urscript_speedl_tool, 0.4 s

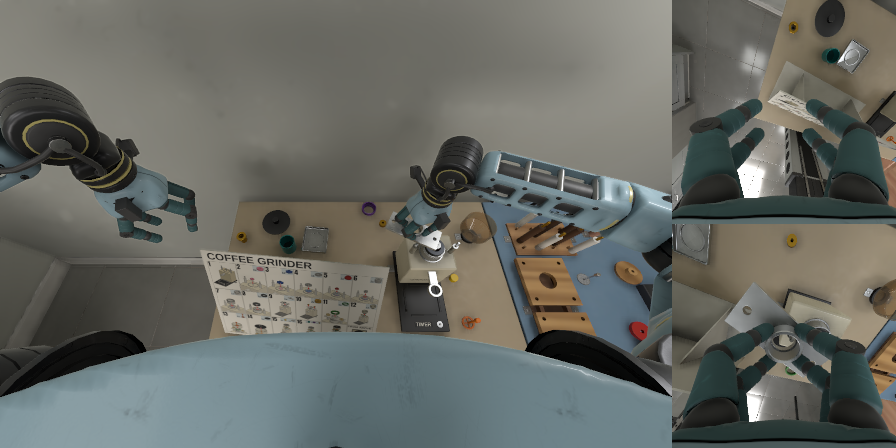R 190 524 269, -1 100 1, 96 0 29, 20, tips 19 -18 129, 19 18 130, -19 15 130, -19 -15 130. L -297 399 214, 0 100 0, 94 0 35, 44, tips 19 30 131, 19 -30 131, -19 -31 131, -19 30 131. Base. Head 0 62. Camera 1524, 0 88 47, 100 0 0

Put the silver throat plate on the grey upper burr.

speedl(in_tool([-0.110, 0.068, 0.000, -0.02, -0.01, -0.74]), a=5) # right
rq_move(243) # right
set_thumb([0.000, 0.000, 0.000]) # right
set_index([0.000, 0.000, 0.000]) # right
set_middle([0.000, 0.000, 0.000]) # right
set_ring([0.000, 0.000, 0.000]) # right
speedl(in_tool([-0.001, 0.001, 0.000, 0.00, 0.00, 0.00]), a=5) # left
rq_move(153) # left
set_thumb([0.000, 0.000, 0.000]) # left
set_index([0.000, 0.000, 0.000]) # left
set_middle([0.000, 0.000, 0.000]) # left
set_ring([0.000, 0.000, 0.000]) # left
set_base([0.000, 0.000, 0.000])
set_head([0.00, 0.00])
